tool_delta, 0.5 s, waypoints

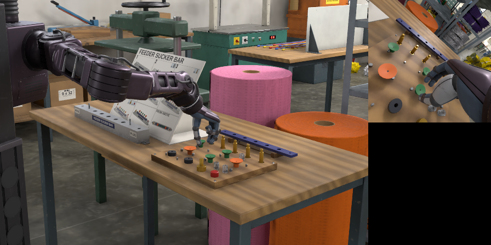R 60 463 1459, 0 100 1, 86 0 52, 24, tips 13 21 105, 20 57 105, 6 57 106, -9 34 56, -18 33 50. Base. Camera 550, 0 27 96, 100 0 0

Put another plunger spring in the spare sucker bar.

R437498515500500500501t500500500i500500500m500500500r500500500l500500500 B500500500
